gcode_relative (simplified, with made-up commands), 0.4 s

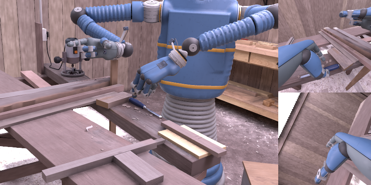R 601 -499 279, 99 10 12, 10 -99 -2, 110, tips 26 -18 196, 27 167 197, 10 70 120, -19 64 107. L 612 -235 75, -29 -34 -89, -73 68 -1, 29, tips 26 -37 198, 27 -114 200, 11 -70 119, -18 -65 106. Camera 1968 -20 510, -94 -16 -30, -18 98 5

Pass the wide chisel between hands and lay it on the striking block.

T1 G91 G1 X0.1 Y-0.3 Z-0.2 A0.0 B0.0 C0.0 S110.3
T2 G91 G1 X-6.1 Y-7.7 Z-34.6 A0.0 B0.0 C0.0 S22.8
T2 M100 (thumb) 0.9 -3.9 0.0
T2 M100 (index) 0.9 4.3 0.0
